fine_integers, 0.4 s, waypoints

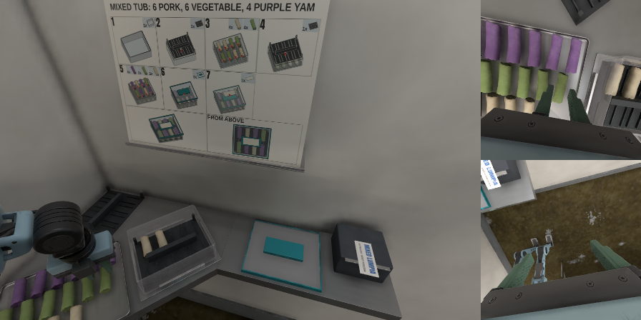R 329 -362 1023, 0 0 -100, 0 -100 0, 110. L 368 426 853, 12 11 -99, 65 -76 0, 29. Base. Head 14 35. Camera 170 21 1388, 80 20 -57, 24 -97 0
32859,-36198,102262,-31404,11,-12,11000,36786,42619,85286,-28777,-10720,-2364,2853,0,0,0,2422,6101

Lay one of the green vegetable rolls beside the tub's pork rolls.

32816,-36229,102293,-31414,13,1,11000,36795,42573,84928,-28782,-10731,-2365,2853,17,1,6,2281,6140
